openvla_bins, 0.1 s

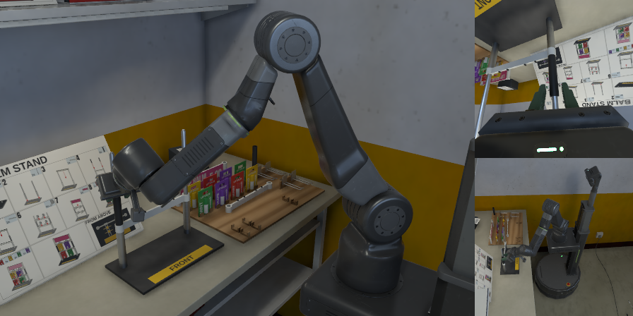R -282 87 1053, -40 36 84, -85 19 -48, 32. Base. Camera 708, 1 -92 -38

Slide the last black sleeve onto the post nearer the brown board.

137 123 125 125 126 125 73 128 128 128
